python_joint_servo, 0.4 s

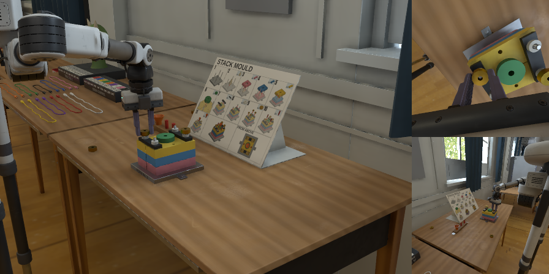R joints 83 107 -94 140 -82 73 142, 545 -70 126, 1 2 -100, 100 5 1, 28. Torso joints 658. Base. Camera 384 -1381 564, 24 91 -33, 96 -26 -2
arm.servo_j([1.455, 1.864, -1.644, 2.446, -1.434, 1.282, 2.480])
arm.gripper.move(0.028)
torso.move(0.658)
base.move(0.000, 0.000, 0.000)

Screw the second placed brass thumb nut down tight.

arm.servo_j([1.450, 1.891, -1.654, 2.449, -1.432, 1.252, 2.843])
arm.gripper.move(0.000)
